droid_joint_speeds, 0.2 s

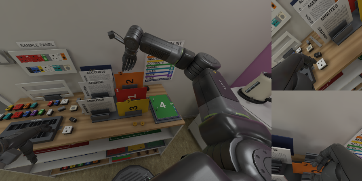R joints 98 40 -78 91 68 -87 88, 579 -181 296, 7 34 -94, 84 -53 -12, 13, tips 15 33 124, 21 61 125, 4 61 125, -13 61 121, -27 63 109. L joints 75 84 -79 137 63 -58 40, 360 269 143, 0 0 -100, -94 34 0, 96, tips 15 12 123, 21 -106 124, 4 -106 125, -13 -107 122, -28 -104 102. Torso joints 331. Base. Camera 76 -34 580, 67 -31 -67, -41 -91 1

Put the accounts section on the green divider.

[0.21, -0.73, -0.28, -0.51, -0.39, 0.15, -0.42, 0.87, 0.000, 0.000, 0.000, 0.000, 0.000, 0.000, 0.000, 0.000, 0.000, 0.000, 0.000, 0.000, 0.000, 0.000, 0.000, 0.04, 0.01, 0.03, 0.01, 0.06, -0.03, -0.02, 0.00, 0.000, 0.000, 0.000, 0.000, 0.000, 0.000, 0.000, 0.000, 0.000, 0.000, 0.000, 0.000, 0.000, 0.000, 0.000, -0.015, 0.000, 0.000, 0.00]
